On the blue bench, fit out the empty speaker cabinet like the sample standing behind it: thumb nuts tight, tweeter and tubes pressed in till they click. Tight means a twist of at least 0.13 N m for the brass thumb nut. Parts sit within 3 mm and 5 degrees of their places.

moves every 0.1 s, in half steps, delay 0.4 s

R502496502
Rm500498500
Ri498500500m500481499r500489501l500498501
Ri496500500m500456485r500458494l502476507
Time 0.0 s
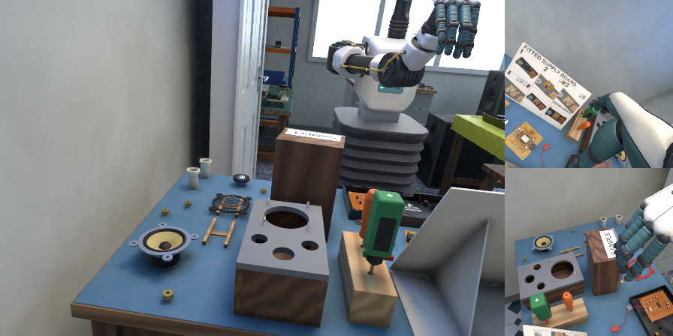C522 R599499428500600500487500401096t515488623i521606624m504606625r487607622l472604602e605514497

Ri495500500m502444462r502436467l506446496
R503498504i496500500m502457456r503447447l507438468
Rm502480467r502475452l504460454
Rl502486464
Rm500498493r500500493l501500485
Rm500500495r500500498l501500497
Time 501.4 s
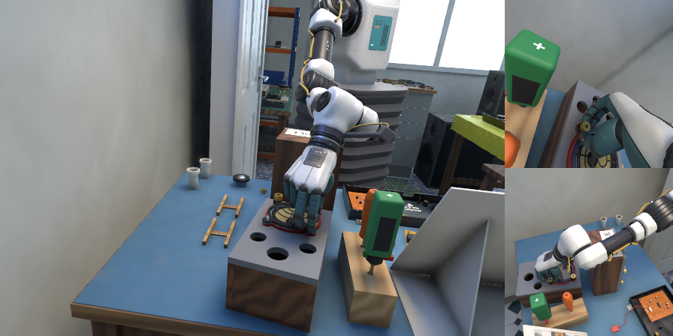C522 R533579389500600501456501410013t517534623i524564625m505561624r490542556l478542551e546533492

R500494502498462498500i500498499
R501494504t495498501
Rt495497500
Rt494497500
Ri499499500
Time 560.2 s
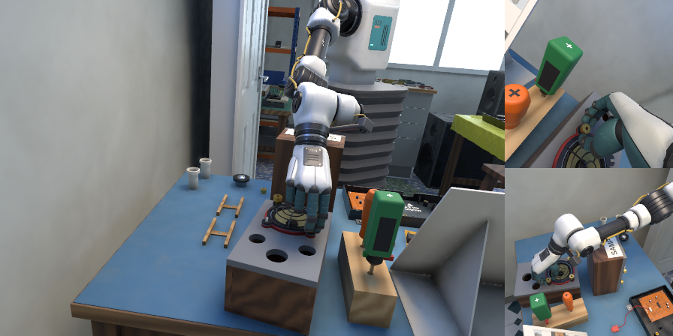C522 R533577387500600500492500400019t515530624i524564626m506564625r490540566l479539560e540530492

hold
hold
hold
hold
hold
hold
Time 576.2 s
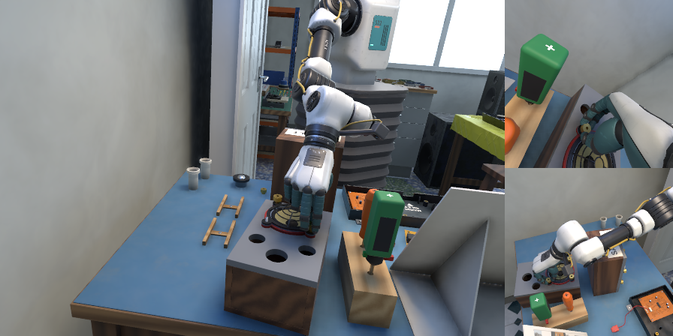C522 R533578387500600500464500407006t514536624i524557626m507558625r491540558l479540553e545531491

Rt502503499i499499500
Rm500496499r500500502l500499502
R499498506500506500500r500500502
R501498504500532500500t501503499i499497499l501500501
R503498504500554500500
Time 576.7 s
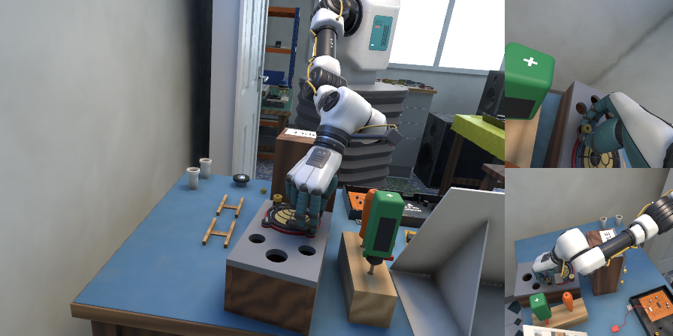C522 R533578387500600500440500420010t514534625i524557626m507560626r490541561l479540555e552529488

R503496504500548500500r500500501l500500501
Rl500500501
Rt502505499i499496499m499496498
Rt502507499m499495498r500500499l500500499
Rr500500498l500500498
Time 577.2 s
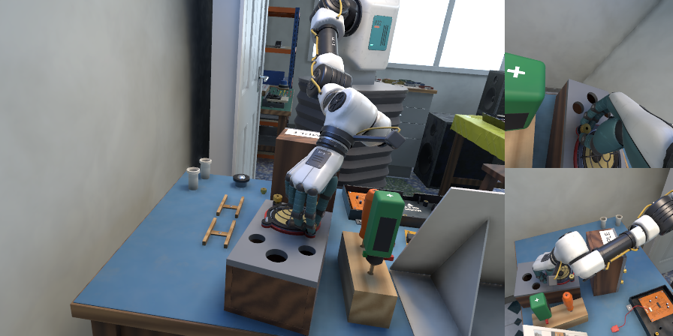C522 R533578387500600500427500432011t515533625i524559626m507559626r490541563l479540557e556526485

Rt501503499i500498499m500498499r500500499l500500499
Rt500499500i500500499m501501501r500500501l500500501
Rt500497500i500502500m501503501
Rt500495500i500504500m500505500
Rt500494500i500508500m500506499r500500501
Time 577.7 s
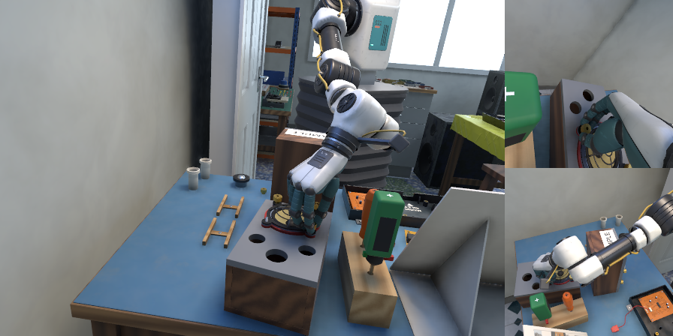C522 R533578387500600500420500440010t515534625i524558626m506558626r490541563l478539557e559523483

Rt500498499i499506499r500500501l501500501
Ri499503499m500502499r500500502
Ri499499500m500499500
Rl500500501
Ri500499500
hold
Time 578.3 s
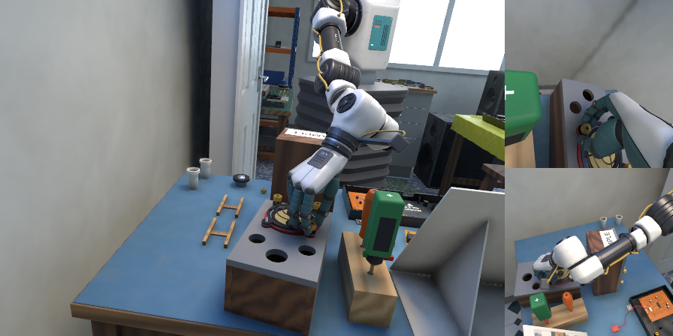C522 R533578387500600500420500440022t515528624i524566626m507565625r490541565l479539558e559523483

Rr500499500
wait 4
R501494506
hold
hold
hold
R499496504500468500500
R499496504500438500500
R497496507500414500500
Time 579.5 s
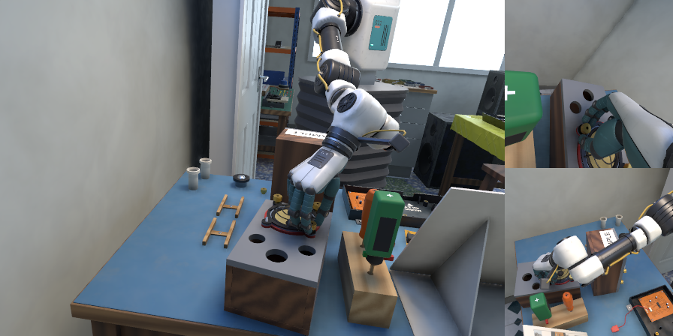C522 R533578387500600500420500440020t515529624i523564625m507564626r490540566l479539560e558523483

R497494505498404500500
R499494504498406500500
R499494504498438500500
R499496504500472500500t498500501
hold
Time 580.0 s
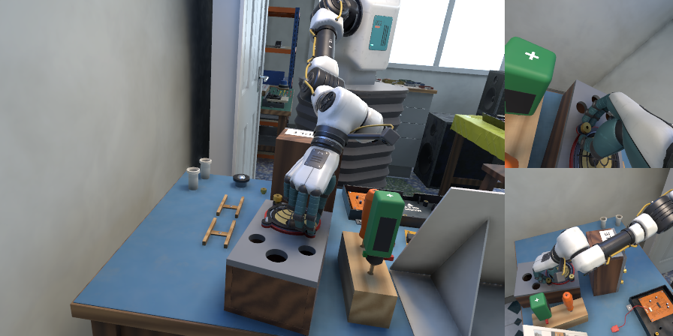C522 R532578387500600501450501413020t515529624i524564625m507564626r490540566l479539560e550530489

hold
Rt499500500
hold
hold
hold
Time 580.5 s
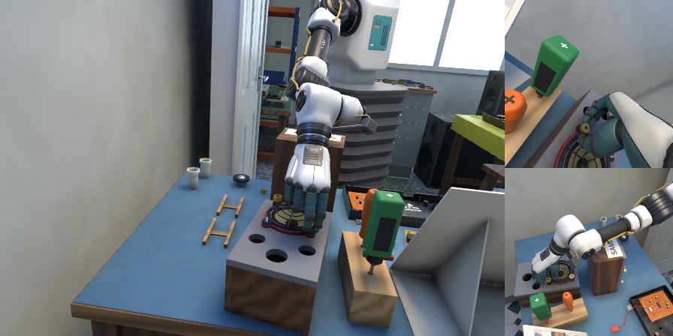C522 R532577387500600500485500401020t516530625i524564625m507564626r490540566l479539560e541531492

R501502504
hold
hold
hold
hold
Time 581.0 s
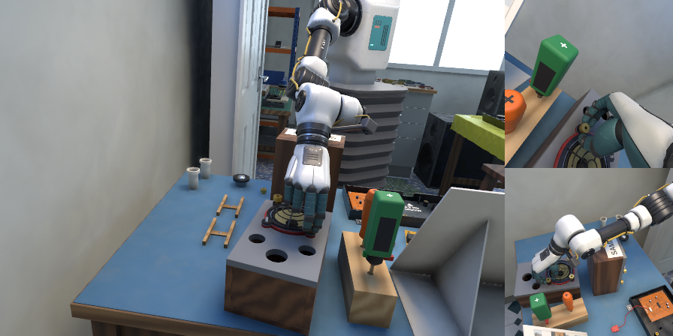C522 R532577387500600500485500401019t515531624i524564625m507564626r490540566l479539560e541531492

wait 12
R502502502t500504500i500495500m500494500
R502502502500502500500
Rt500504500i500495500
R503498504500504500500t500504499m499497499
Rt501518494i498491497m499491496r500501498l500500498
R503496504500506500500t500506498i499496499m500496498r500501500l501500500
R500494502500516498500t502516494i499491497m500491496r500501498l500500498
